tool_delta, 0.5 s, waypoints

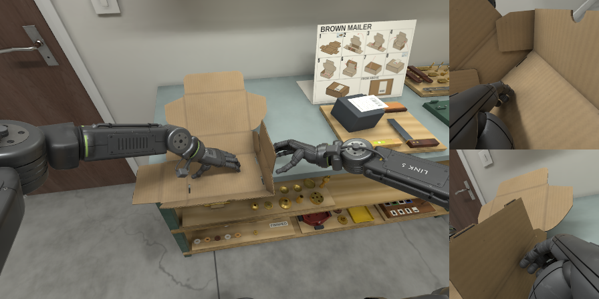R 142 469 367, -82 52 -24, -28 0 96, 54, tips 12 5 105, 17 71 105, 3 72 105, -11 73 102, -23 73 92. L -27 546 371, 2 100 2, -98 2 -19, 81, tips 13 31 89, 18 -110 89, 3 -110 91, -11 -111 88, -26 -106 69. Base. Head -8 49. Camera 544, 0 75 66, 100 0 0

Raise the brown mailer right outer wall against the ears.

R505516523500471501492t500504500i500499500m501498500r500498500l500499500 L501501509498501501500t497494505i500500500m500507505r500501501l500500500
